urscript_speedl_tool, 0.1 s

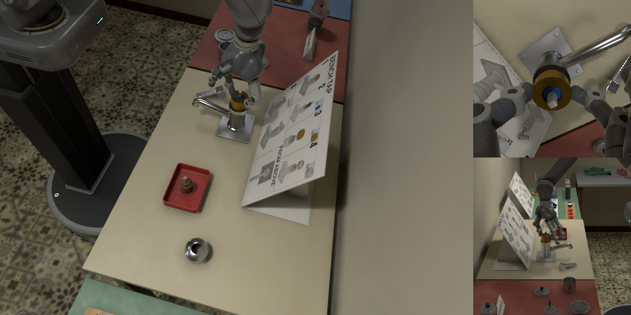R 61 643 628, 0 100 0, -64 0 77, 44, tips 0 -35 175, 30 95 176, 0 32 177, -30 99 175. Camera 786, 7 84 54, 100 -8 0

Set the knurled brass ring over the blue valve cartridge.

speedl(in_tool([0.001, -0.001, 0.006, 0.00, 0.00, 1.96]), a=5)
rq_move(207)
set_thumb([0.000, 0.000, 0.000])
set_index([0.000, 0.000, 0.000])
set_middle([0.000, 0.000, 0.000])
set_ring([0.000, 0.000, 0.000])
